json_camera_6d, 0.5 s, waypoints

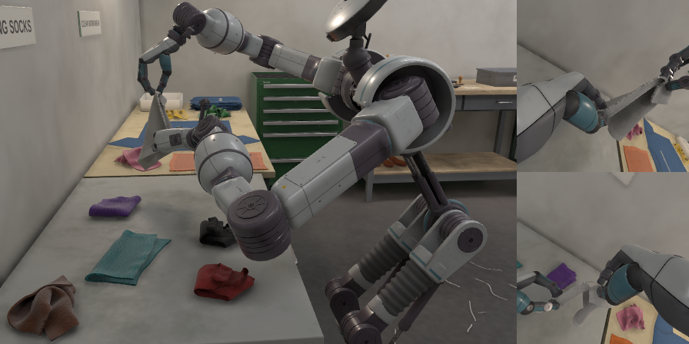R -334 -271 1591, 0 95 30, -99 4 -12, 2, tips 22 50 152, 30 72 154, 6 72 154. L -289 -102 1568, -21 1 98, 95 -21 21, 0, tips 22 -49 152, 30 -69 154, 6 -68 153. Base. Camera 1394, 1 -95 -30
{"right": {"position": [-0.334, -0.271, 1.591], "rotation": [0.129, 0.299, -0.945, -0.992, 0.036, -0.124], "gripper": 0.002, "thumb": [0.022, 0.050, 0.152], "index": [0.030, 0.072, 0.154], "middle": [0.006, 0.072, 0.154]}, "left": {"position": [-0.289, -0.102, 1.568], "rotation": [-0.210, -0.977, -0.032, 0.955, -0.212, 0.209], "gripper": 0.000, "thumb": [0.022, -0.049, 0.152], "index": [0.030, -0.069, 0.154], "middle": [0.006, -0.068, 0.153]}, "base": [0.000, 0.000, 0.000]}

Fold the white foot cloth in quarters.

{"right": {"position": [-0.333, -0.263, 1.599], "rotation": [0.125, 0.214, -0.969, -0.992, 0.035, -0.120], "gripper": 0.000, "thumb": [0.023, 0.058, 0.149], "index": [0.030, 0.063, 0.151], "middle": [0.006, 0.068, 0.152]}, "left": {"position": [-0.288, -0.102, 1.554], "rotation": [-0.214, -0.973, 0.091, 0.961, -0.192, 0.199], "gripper": 0.000, "thumb": [0.023, -0.059, 0.149], "index": [0.030, -0.063, 0.152], "middle": [0.006, -0.067, 0.152]}, "base": [0.000, 0.000, 0.000]}
